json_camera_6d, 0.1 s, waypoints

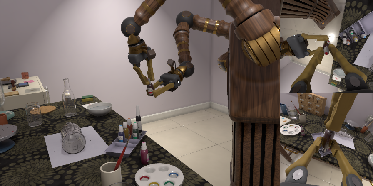R 53 -4 977, -73 48 -49, -62 -15 77, 23. L 33 -52 950, 31 86 41, -64 50 -58, 15. Camera 418, -6 -97 -25
{"right": {"position": [0.053, -0.004, 0.977], "rotation": [-0.299, -0.862, -0.408, -0.617, -0.151, 0.772], "gripper": 0.023}, "left": {"position": [0.033, -0.052, 0.950], "rotation": [0.701, 0.086, -0.708, -0.644, 0.502, -0.577], "gripper": 0.015}}

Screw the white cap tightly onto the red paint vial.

{"right": {"position": [0.053, -0.004, 0.977], "rotation": [-0.297, -0.866, -0.403, -0.622, -0.145, 0.770], "gripper": 0.000}, "left": {"position": [0.033, -0.052, 0.950], "rotation": [0.221, 0.355, -0.908, -0.926, 0.369, -0.082], "gripper": 0.010}}
